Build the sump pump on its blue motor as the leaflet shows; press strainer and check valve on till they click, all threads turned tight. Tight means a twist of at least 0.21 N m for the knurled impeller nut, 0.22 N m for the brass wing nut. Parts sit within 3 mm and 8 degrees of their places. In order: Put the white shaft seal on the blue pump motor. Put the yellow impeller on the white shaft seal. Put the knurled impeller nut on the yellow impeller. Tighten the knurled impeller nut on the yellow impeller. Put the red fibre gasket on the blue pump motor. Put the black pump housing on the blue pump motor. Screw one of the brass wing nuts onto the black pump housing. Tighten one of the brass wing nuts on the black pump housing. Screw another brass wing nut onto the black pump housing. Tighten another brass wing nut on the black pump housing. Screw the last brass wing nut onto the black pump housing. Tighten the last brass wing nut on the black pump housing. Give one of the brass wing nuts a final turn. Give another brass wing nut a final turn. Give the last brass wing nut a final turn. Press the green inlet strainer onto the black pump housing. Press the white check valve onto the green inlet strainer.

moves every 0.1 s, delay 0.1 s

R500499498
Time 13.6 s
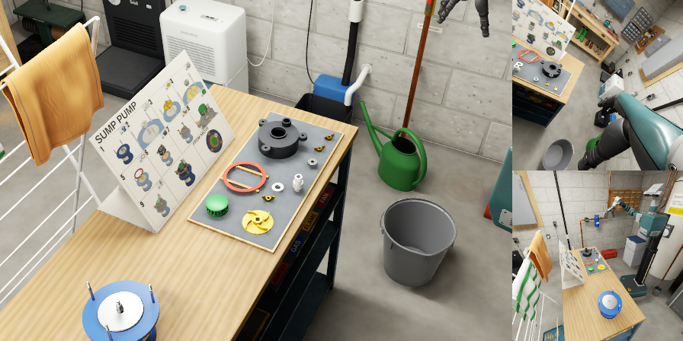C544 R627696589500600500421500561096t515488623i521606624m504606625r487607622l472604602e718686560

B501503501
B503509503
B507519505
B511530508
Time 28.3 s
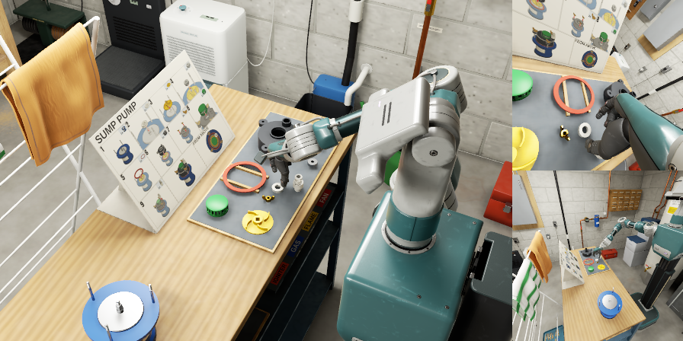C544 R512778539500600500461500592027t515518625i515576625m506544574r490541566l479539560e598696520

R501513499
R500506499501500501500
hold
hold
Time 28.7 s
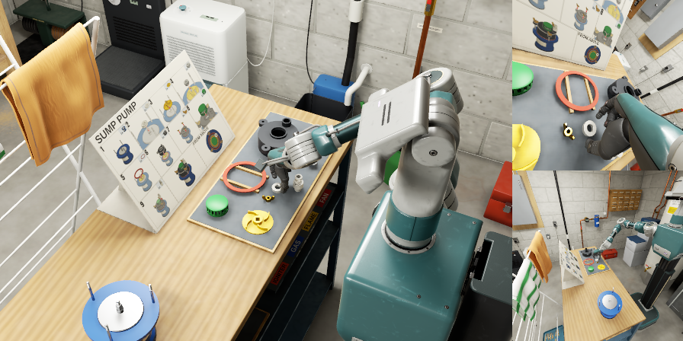C544 R512783539499600500461500592027t515518625i515576625m506544574r490541566l479539560e596698520

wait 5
R500499500
hold
R499501499
R499504499
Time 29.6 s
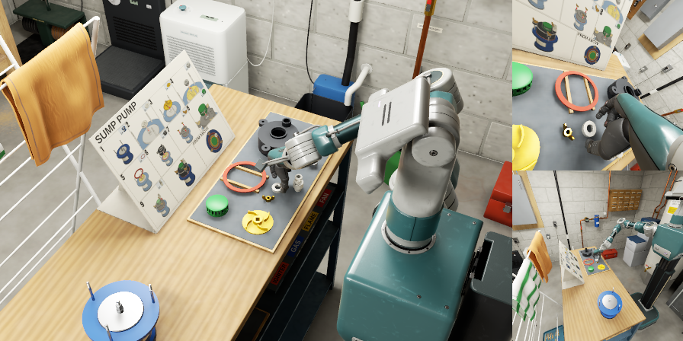C544 R511783540499600500461500592027t515518625i515576625m506544574r490541566l479539560e596698520

R499506499
R499507499
R499506499
R500505498
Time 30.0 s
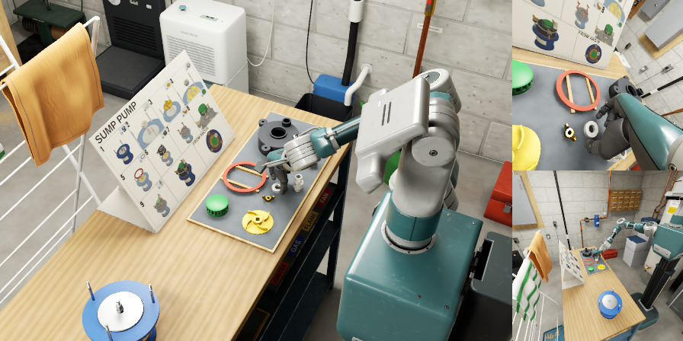C544 R511785540499600500462500592027t515518625i515576625m506544574r490541566l479539560e595699520

hold
hold
hold
Rt500506500i500495500
hold
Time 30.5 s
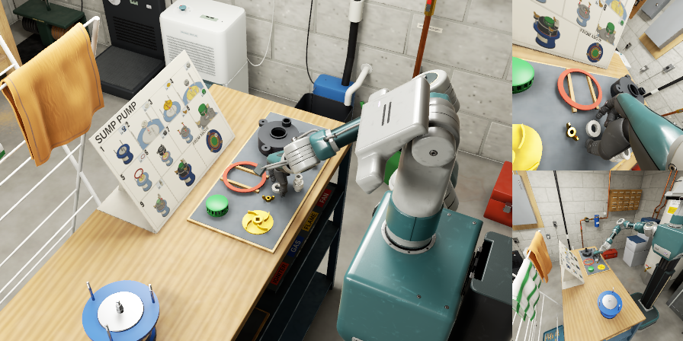C544 R511787540499600500461500592027t515518625i515576625m506544574r490541566l479539560e594699520

Rt500506500i500495500
Rt500505500i500495500
Ri500495500
Ri500499500
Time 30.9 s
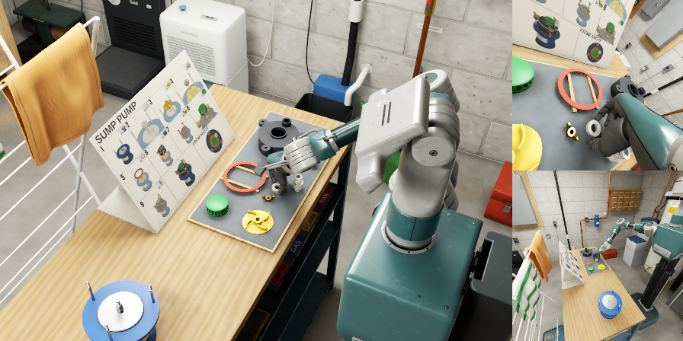C544 R511787540499600500461500592017t515525625i515570625m506544574r490541566l479539560e594699520

Rt500506499i500495499m500500498r500500498l500500499
Rt500507498i501494498m500500497r500500497l501500497
Rt500508498i501491498m500500497
Rm500500497r500500497l501501497
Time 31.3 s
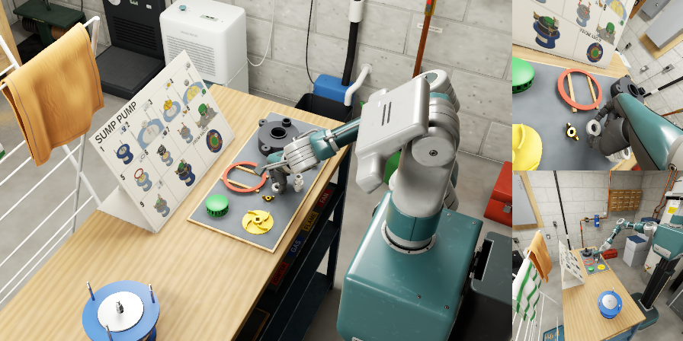C544 R511787540499600500461500592015t515526625i515569625m506544573r490541565l479539558e594699520

Rm500500497r500500497
Ri501493499m500500497l500500498
Rt501508498m500500497r500500497l500500498
hold
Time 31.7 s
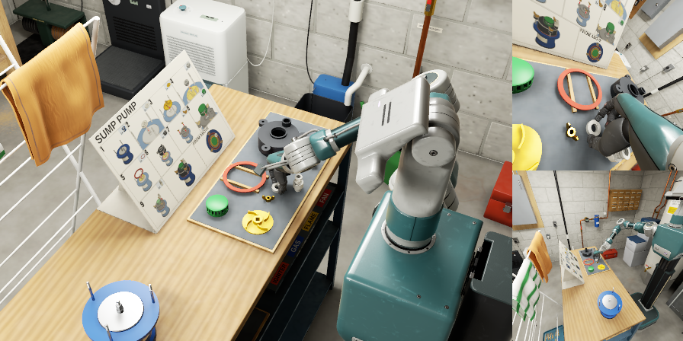C544 R511787540499600500461500592015t515526624i515569625m506544569r490541561l479540555e594699520

R500495499m500500497r499501498l500501498
R500490499
R501481499
R500474497500499500500i501492498m500501499r500501499l500501499
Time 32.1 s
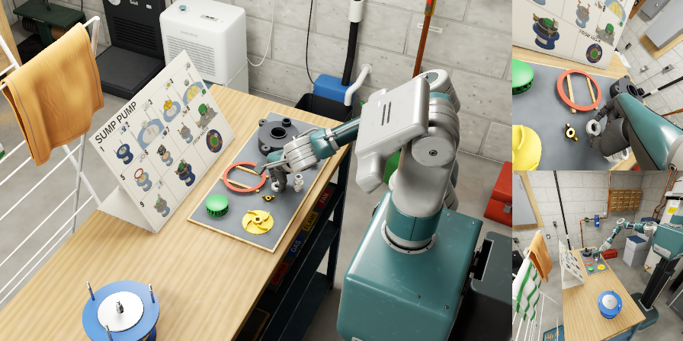C544 R511785540499600500461500592015t516527624i515569625m506544565r490541559l479541553e595699520

R496468494
R491467487500497500500
R482470476500495500500
R475474466500493500500
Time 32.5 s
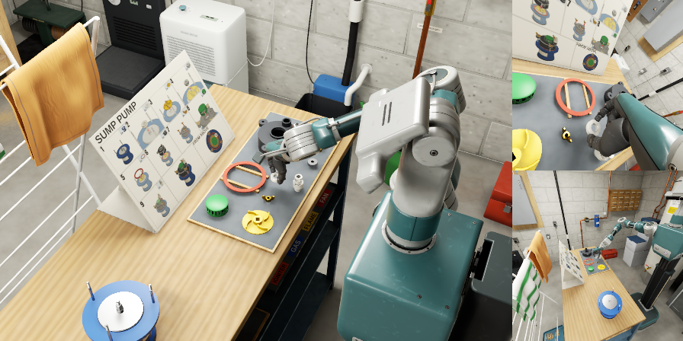C544 R509774538499600500460499592015t516527624i515569625m506545564r490542558l478542552e597696520

R467479456500490500500e476505506
R463482451500489500500e468506507
R461483448500488500500e463506507
R461484447500488500500
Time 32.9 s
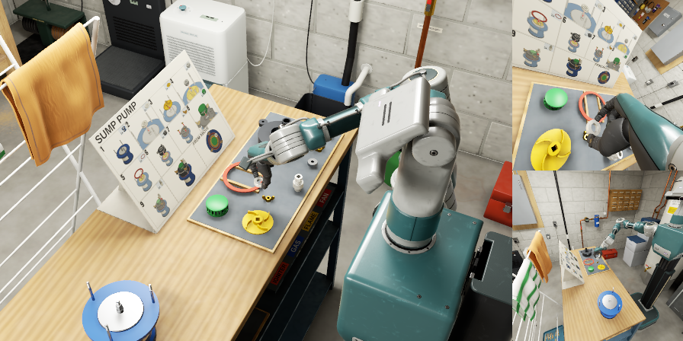C544 R498765522499600501449499586015t516527624i515569625m506545564r490542558l478542552e589698522

R461483447500488500500
R461484447500489500500
R461483447499488500500
R461484447499488500500e447502495
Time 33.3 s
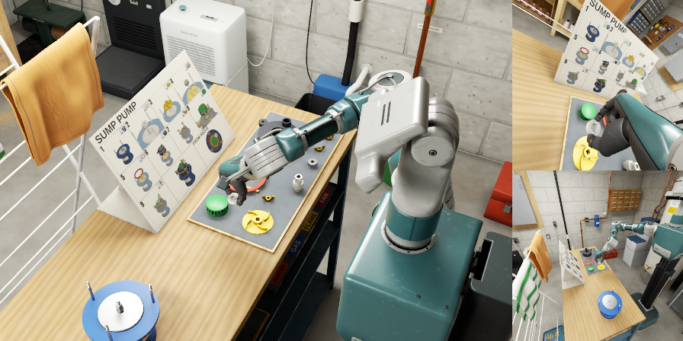C544 R482758502499600501436499577015t516527624i515569625m506545564r490542558l478542552e570701523

R461483448500488500500
R461483448500488500500
R462483447500489500500
R462483447500489501500e448498481
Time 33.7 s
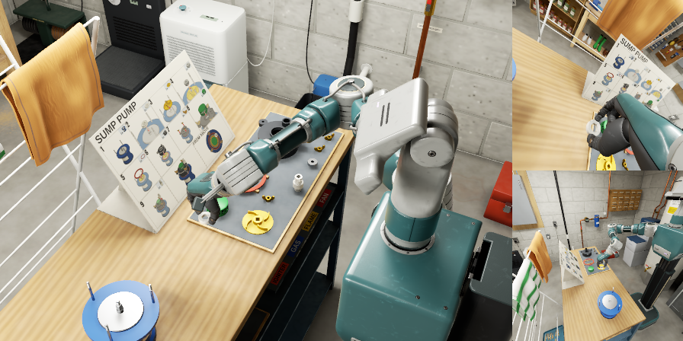C544 R465751479500600500422500563015t516527624i515569625m506545564r490542558l478542552e543703518

R461484447500488501500e449496477
R461485448500488500500e451495474
R461488447500488500500e453497471
R462491446500488501500e455495468
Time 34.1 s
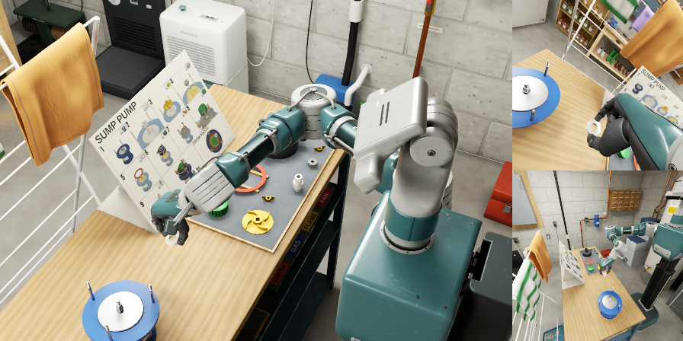C544 R449745458500600500413500550015t516527624i515569625m506545564r490542558l478542552e522701507

R462494447499489501500
R463498449499489500500
R468505456500490500500
R474512464500492501500
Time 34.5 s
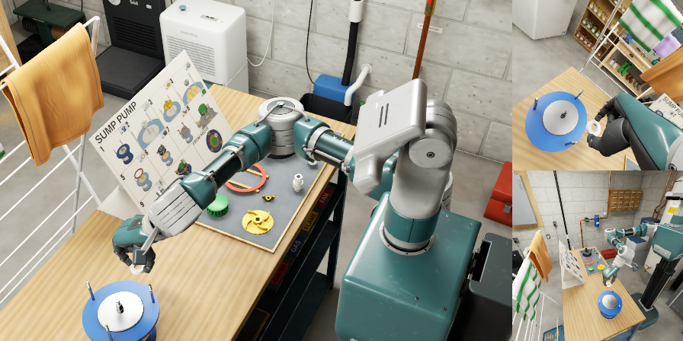C544 R436744440500600499407500538015t516527624i515569625m506545564r490542558l478542552e510700496

R483517476500495501500
R491519486500497501500
R497517494e498507495
R500512498e500503499
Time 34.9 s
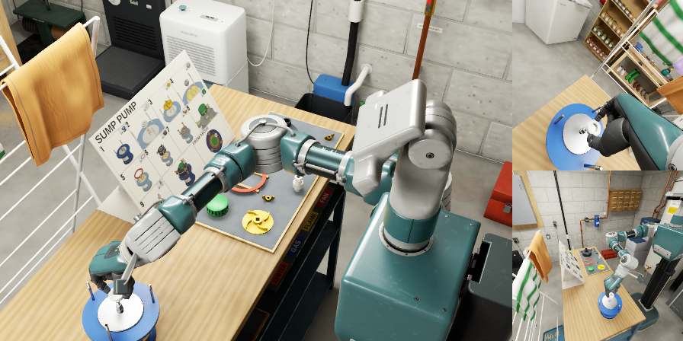C544 R428749429500600500404500530015t516527624i515569625m506545564r490542558l478542552e503704487

R500506500
hold
R501500499
hold
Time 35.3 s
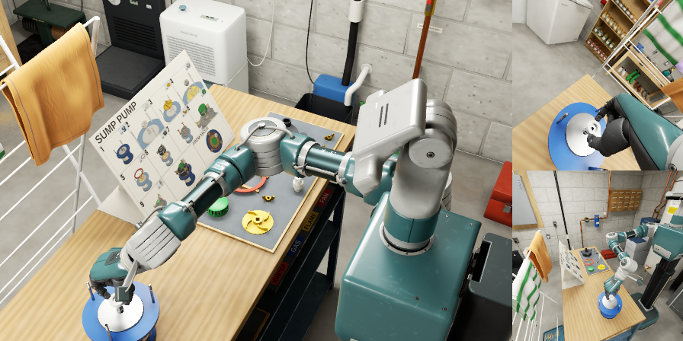C544 R427753429499600500404499529015t516527624i515569625m506545564r490542558l478542552e503704487

hold
hold
R500500499
hold
R500501500
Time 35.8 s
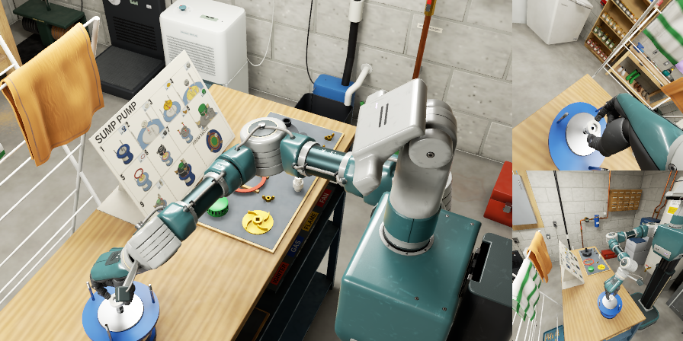C544 R427753429499600500404499529015t516527624i515569625m506545564r490542558l478542552e503705487

R500502500501500500500
R500504501
R500505501
R500508501
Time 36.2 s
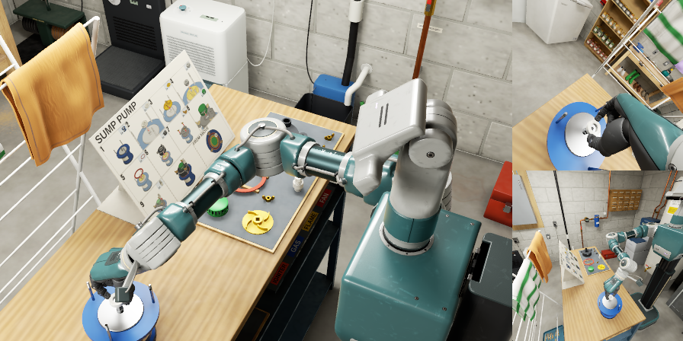C544 R427754429499600500404499529015t516527624i515569625m506545564r490542558l478542552e504705487

R500510500501500500500
R500513499
R500513499
R500513499
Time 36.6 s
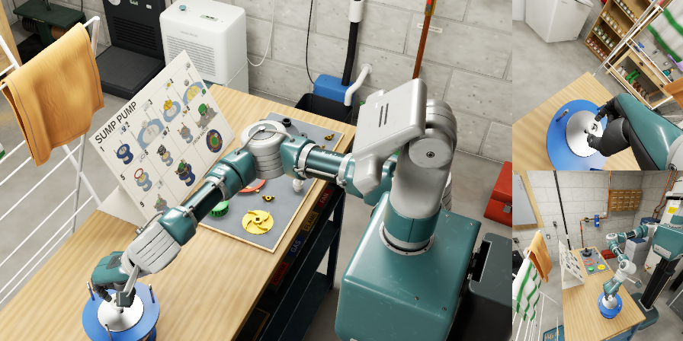C544 R427759430499600501404499529015t516527624i515569625m506545564r490542558l478542552e504708487

R501511499
R501509499
R500505499
R500503499
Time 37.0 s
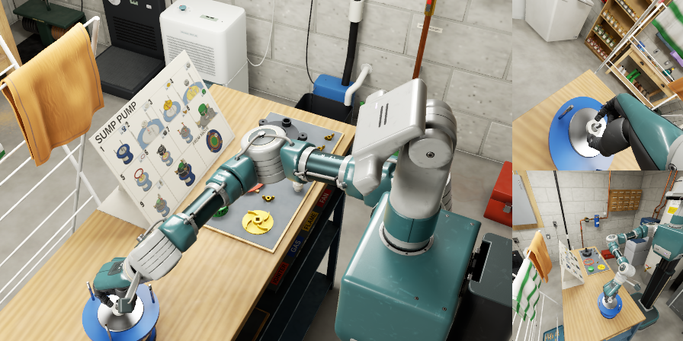C544 R427762430499600501404499529015t516527624i515569625m506545564r490542558l478542552e504710486

hold
hold
hold
Rt500506499i501494499
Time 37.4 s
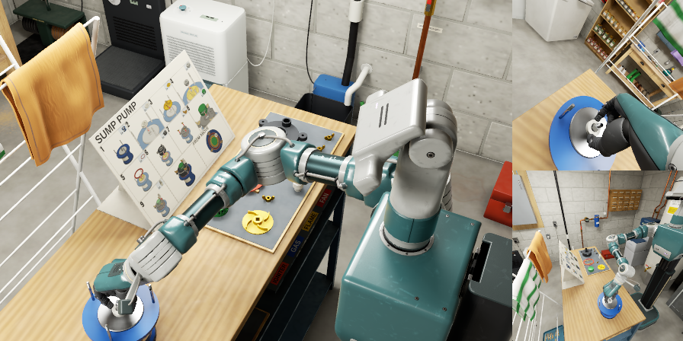C544 R427763430499600501404499529015t516526624i515568625m506545564r490542558l478542552e504710486

Rt500502500i500498500
Rt500499500i500501500
Rt500499500i500501500
Rt500498500i500502500
Rt500498500i500502500
Rt500495500i500504500m500500502r500500501l500499501
Rm500499505r500499504l500498504
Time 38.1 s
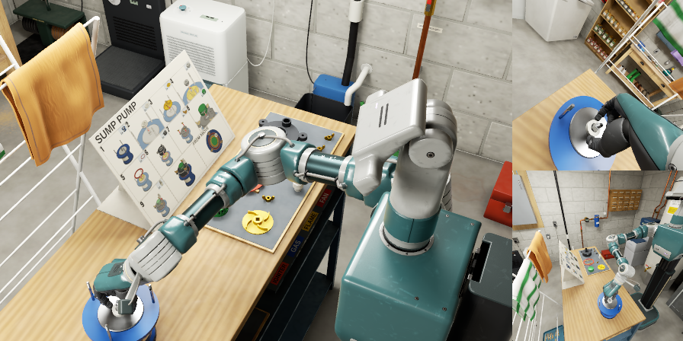C544 R427763430499600501404499529019t516524625i515571625m506545564r490542558l478542552e504710486

Rm500499507r500499504l500500503
Rr500500504l500500503
R501499498m500500504r500500503l500500502
R501495498m500500503
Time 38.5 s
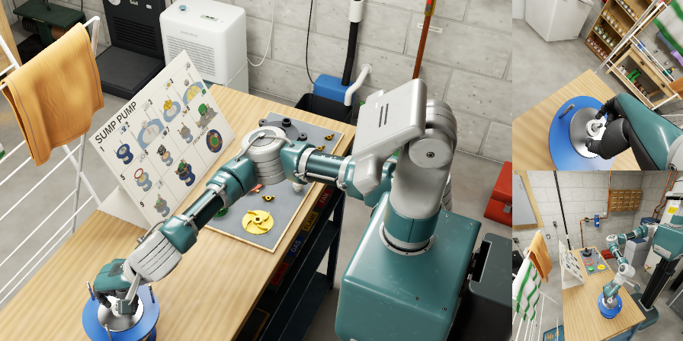C544 R427763430499600501404499529024t516520625i515574625m506544571r490541562l478541556e504710486

R501490498r500500502l500500502
R500482499t499499500r500500502
R500476499l501500501e498486502
R501469500r500499501e498483503
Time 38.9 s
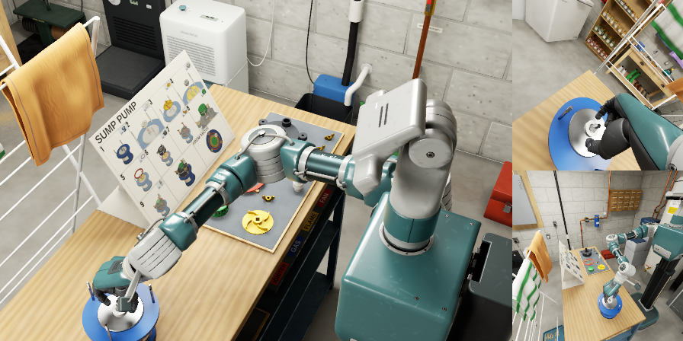C544 R427760430499600501404499529025t515519625i515574625m506544574r490541565l478540558e504709487

R504466502t500503500i500498500l501499501e500481506
R510469508500501500500t500505499i500496499
R516475516500502500500t500503500i499498500
R526485527500503500500t500503500i500498500
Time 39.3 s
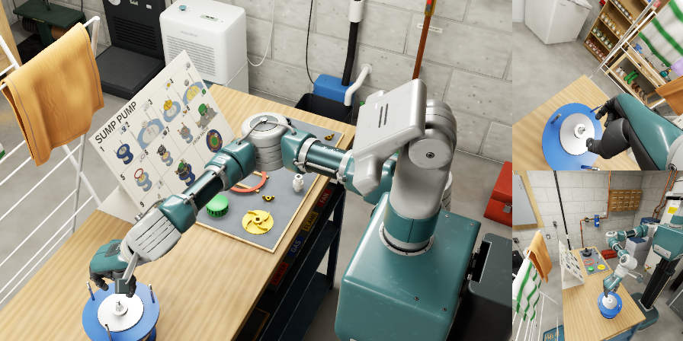C544 R429746432499600501405499530021t515522624i516572625m506544574r490540566l479539559e506701491

R533491536500504500500t500506499i500494499m500500497r500500497l500500498
R539499543500505499500t500499500i500500501m500500501r500500501l500500501e539499538
R541505544500505499500i500502500m500500501r500500501l500500501e544499538
R541511544500505499500
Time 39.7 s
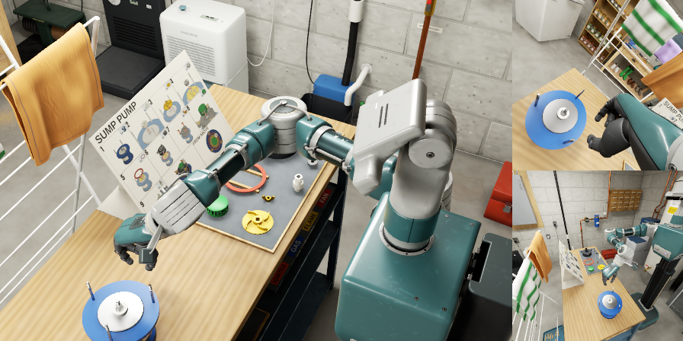C544 R440743445499600501406498535016t515526624i515569625m506544573r490540565l479539558e515700502

R540516542500505499500
R539521542500505500500
R538525542500505500500e554507523
R539528542500505499500e556505520
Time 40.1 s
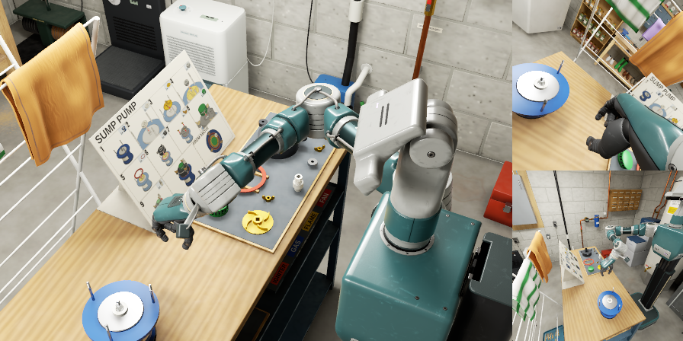C544 R456749463499600501409499541021t515522624i515572625m506544574r490540566l479539560e535703514

R538528541500504499500e556503516
R538528541500504500500e557503512
R538527541500505500500e557500509
R539528541500505500500e556498505
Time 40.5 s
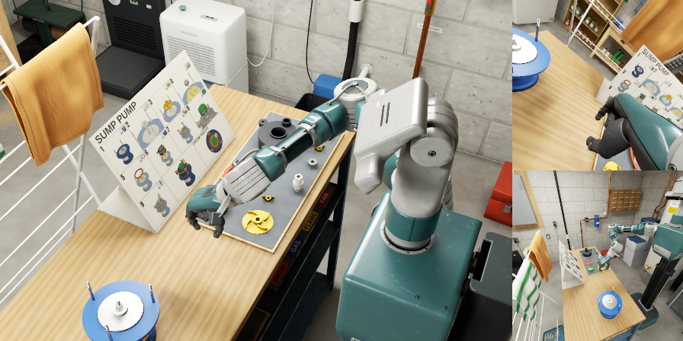C544 R471760480499600500412499547021t515522624i515572625m506544574r490540566l479539560e557704521

R539528542501505500500e554495502
R538528541501505500500
R536527539500505500500
R532525534500504500500
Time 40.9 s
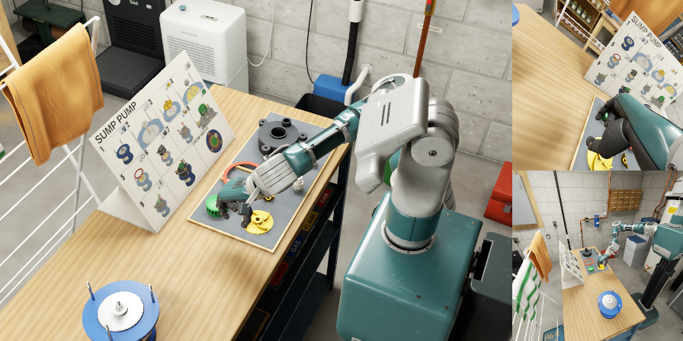C544 R486772497499600500415499553021t515522624i515572625m506544574r490540566l479539560e578703523

R526521527500503500500
R517516517
R509510509500501500500
R504505504
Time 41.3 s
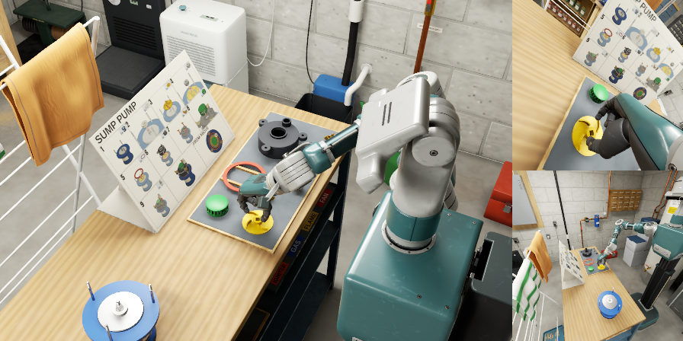C544 R497781509499600500417500556021t515522624i515572625m506544574r490540566l479539560e590701521

hold
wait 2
R500499498
hold
R499499497
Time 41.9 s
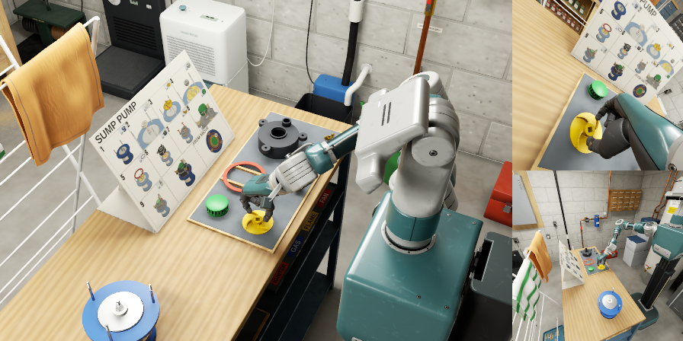C544 R498782510499600500418499557021t515522624i515572625m506544574r490540566l479539560e590701521

hold
hold
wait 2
R501501498
R501503498
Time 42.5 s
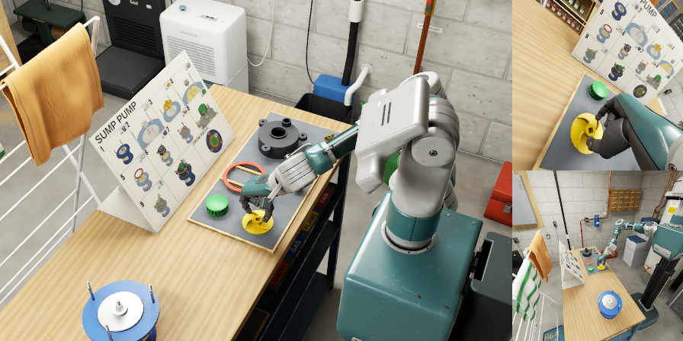C544 R497782510499600500418499557021t515522624i515572625m506544574r490540566l479539560e590701521

R501505497500501500500
R501506498
R501507498
R500506498
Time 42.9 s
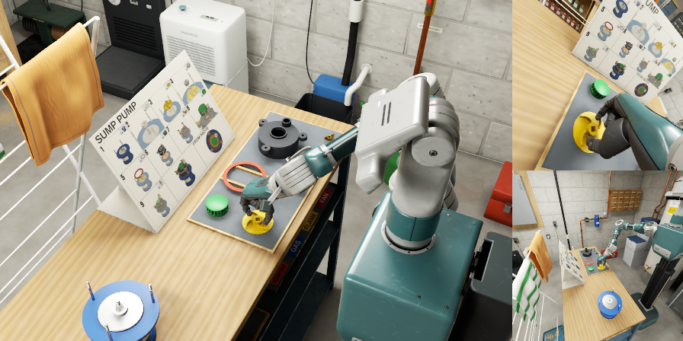C544 R497784510499600500418500557021t515522624i515572625m506544574r490540566l479539560e589702521

R500504498
R500502499
hold
hold
Rt500505500i500496500
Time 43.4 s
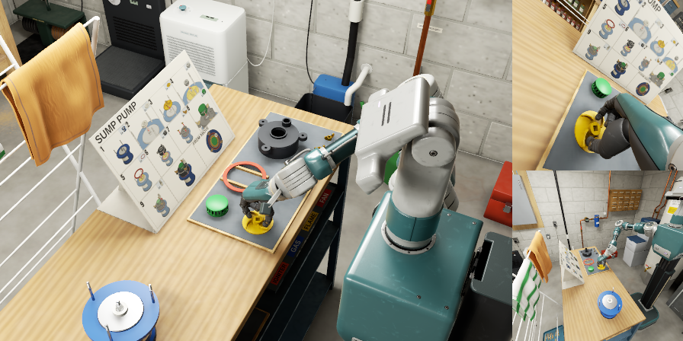C544 R497786509499600500418500557021t515522624i515572625m506544574r490540566l479539560e589703521

Ri500491500
Rt500505500
Rt500505500i499496500
Rt500504500i499501500
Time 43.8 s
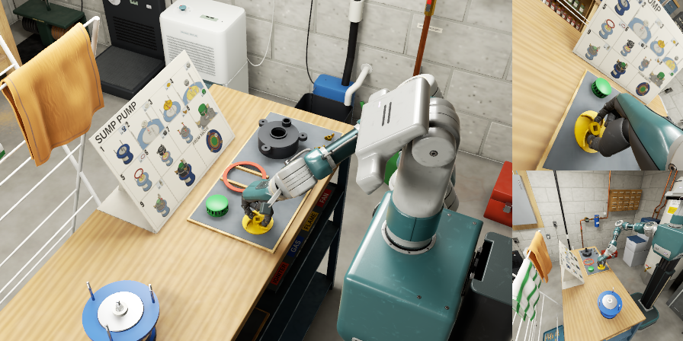C544 R497786509499600500418500557013t515526624i515565625m506544574r490540566l479539560e589703521

Rt501501500i500499500
Rt501504499i501495499m500500499r500500499l500500499
Rt501508498i501491498m500500497r500500497l501500497
hold
R501500498t501508498i501492498m500500497r500500497l501501497
Rm500500497r500500497
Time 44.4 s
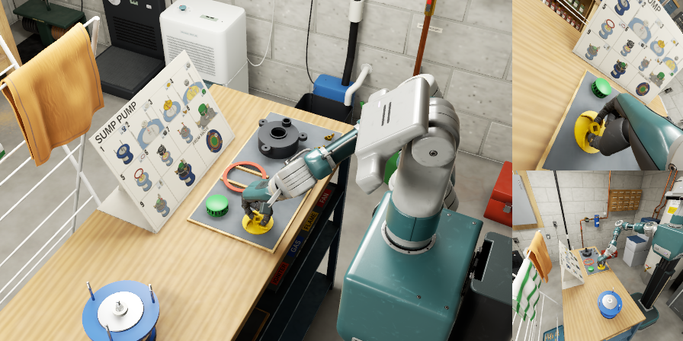C544 R497786509499600500418500557010t515528624i515564625m507544571r490540564l479539557e589703521

Rt501506499i501493499m500500497r500500497l500500498
Rt501505499i501494499m500500497r500500497l500500498
Rt501507498i501493498m500500497r500500497l500500498
R499496497500499500500t501508498i501492498m500500497l500501498
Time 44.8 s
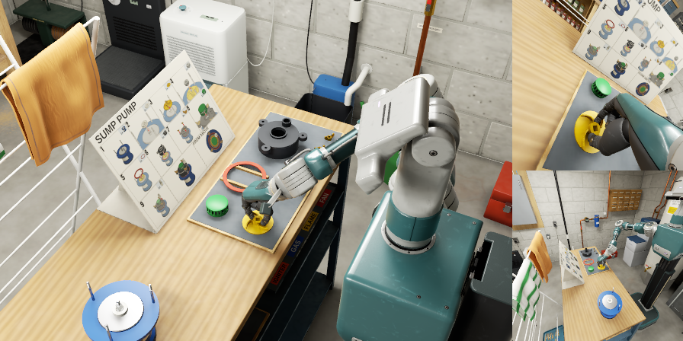C544 R497786509499600500418499557010t515528624i515564625m507544568r490540560l479540555e589703521

R497492494500498500500m500500497r500501498l500501498
R490484488500496500500t500506498i501493498
R483478480500493500500t500504499i500496499m500501499r500502499
R474473470500489500500t500503499m500500501r499501501l500500501
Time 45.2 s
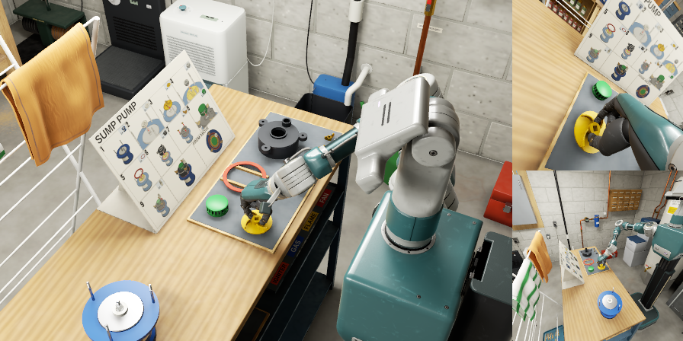C544 R496783507499600500417500555010t515528624i515564625m507544564r490541558l478541552e588702521

R468471463500486500500m500500502l500499502e472499504
R464469459500484500500m500500503r500500502
R462468458500484500500
R462469456500484500500
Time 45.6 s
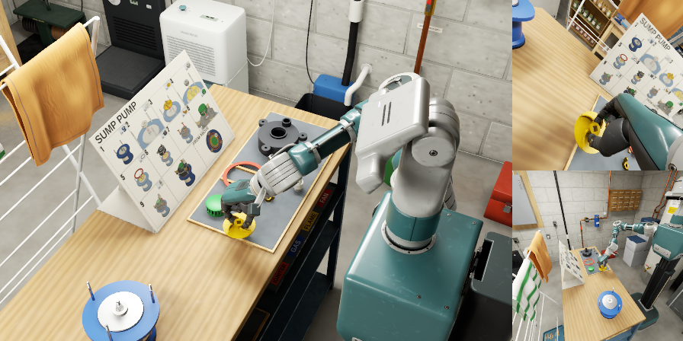C544 R484772495499600500408499540011t515528624i515564625m507544566r490541559l478540554e578702523

R463469456500484500500
R463470456500484500500e454494497
R463470457500483500500
R463469457500483501500
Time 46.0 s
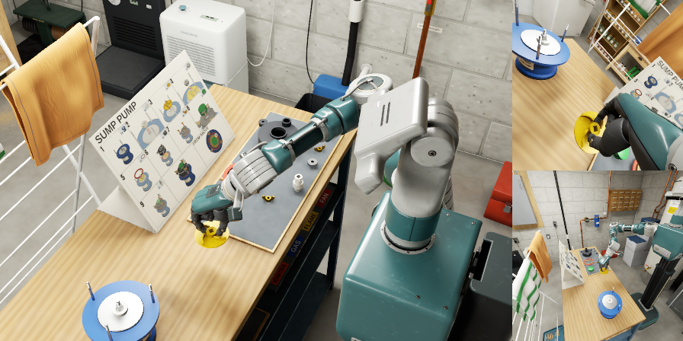C544 R468759475500600500401500516011t515528624i515564625m507544567r490542560l478540554e555701521

R463469456499484501500
R462472456499484500500
R462476455500484500500e453488483
R461481454500483501500
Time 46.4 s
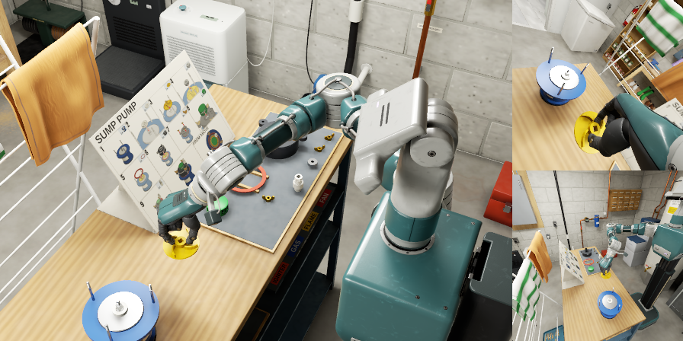C544 R455748461500600500400500495011t515528624i515564625m507544567r490542560l478540554e541699518

R461486453500484501500
R461494454500484500500
R462499455500485500500
R467507461500487501500e466505471
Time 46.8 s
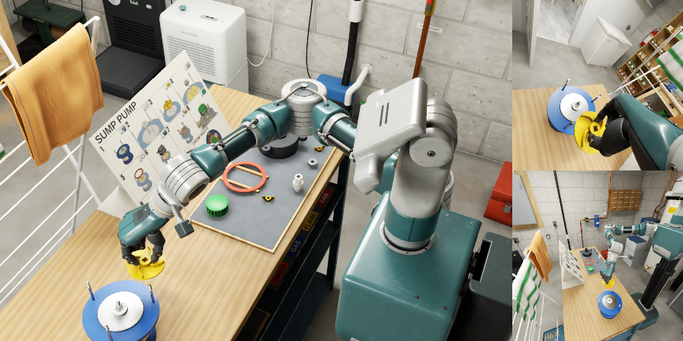C544 R437743440500600500405500470011t515528624i515564625m507544567r490542560l478540554e517696504

R474512469499490501500e474507475
R484518480500493501500t500506499i501494498e484509483
R492519489t500507499i501493498m500500499r500500499
R498517495t500506499i501495499l501501499
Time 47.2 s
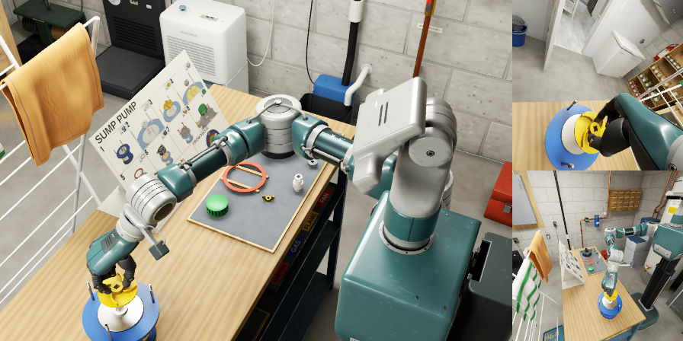C544 R428747430500600499409499459011t515528624i515563625m507544567r490542560l478540554e510698497

R500512498500500500500t501504499i501497499l501500500
Rm500500501
Ri500496499r500500501
Rl500500501
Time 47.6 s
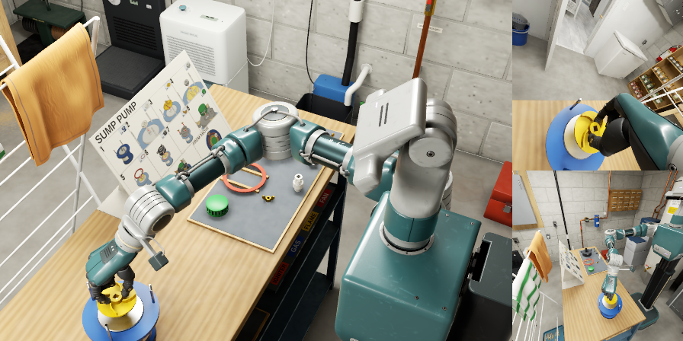C544 R427752429500600500409499458011t515528624i516564625m507544567r490542559l479540554e509701496

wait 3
R501500499
hold
hold
R501500499
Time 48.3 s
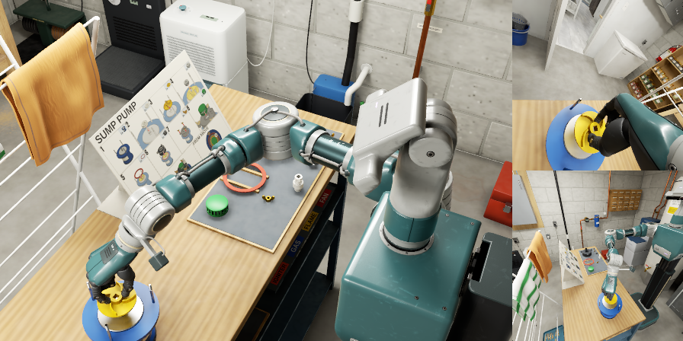C544 R427752429499600500409499458011t515528624i515564625m507544567r490541560l479540554e510701496

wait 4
R500501499499500500500
R500503499499499501500
R500506500499499501500
R501508500
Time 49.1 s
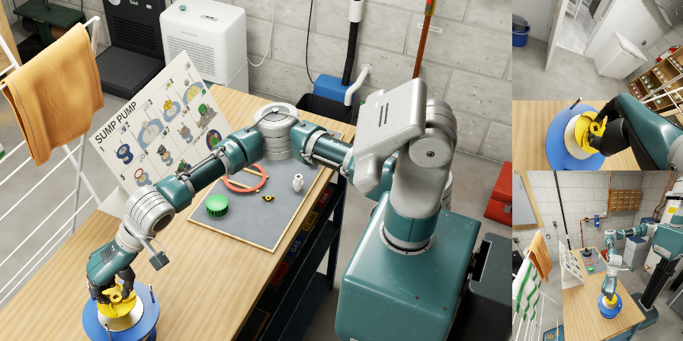C544 R427753429499600498410498457011t515528624i515564625m507544567r490541560l479540554e510702496

R501510500
R500510499
R500510498
R501509498
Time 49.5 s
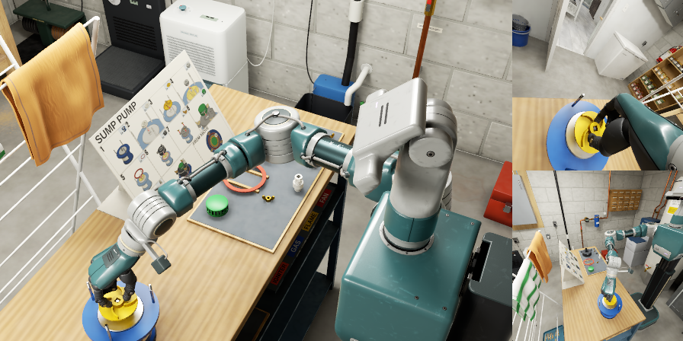C544 R427758430499600498410498457011t515528624i515564625m507544567r490541560l479540554e511705496

R501508499t499503500
R500505499
R500503499
hold
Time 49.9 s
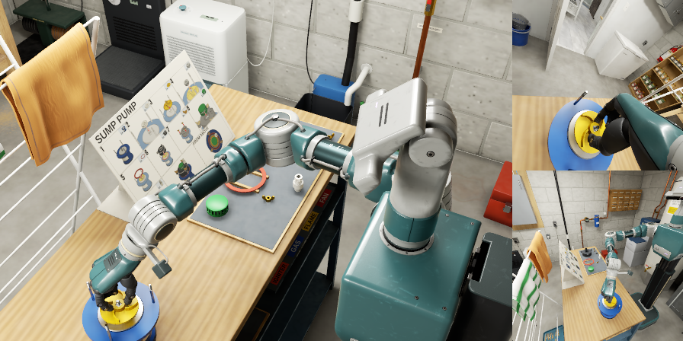C544 R427760430499600498410498457012t514527624i515564625m507544567r490541560l479540554e511706496

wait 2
Rt500502500i500498500
Rt500499500i500499500
Ri500501500
Rt500498500i500502500
